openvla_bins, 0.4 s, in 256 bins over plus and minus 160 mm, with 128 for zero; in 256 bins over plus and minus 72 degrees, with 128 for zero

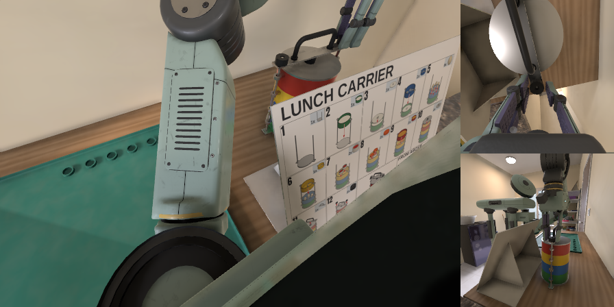R 251 -258 428, 0 58 82, -22 -80 56, 32. Base. Head -33 55. Camera 437, 0 -57 -82

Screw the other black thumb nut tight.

127 129 128 128 80 60 65 128 128 128 128 128
